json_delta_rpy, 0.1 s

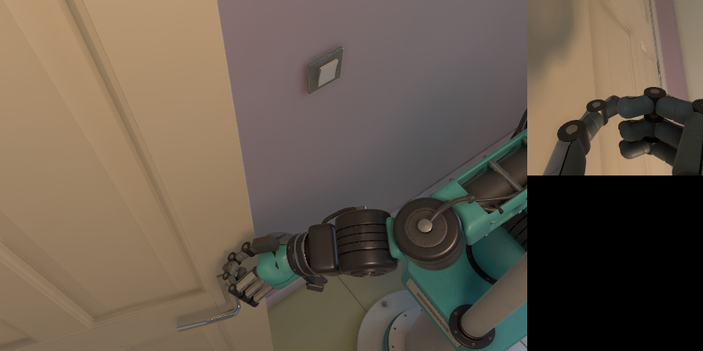R 180 562 1228, 50 65 -57, -77 63 4, 0, tips 0 0 121, 19 9 91, 0 10 91, -19 9 91. Camera -102 629 1911, 49 -24 -84, -51 -86 -5

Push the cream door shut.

{"arm": {"position": {"x": 1.5, "y": 2.6, "z": -0.3}, "rotation": {"roll": -0.2, "pitch": -0.7, "yaw": 0.0}}}
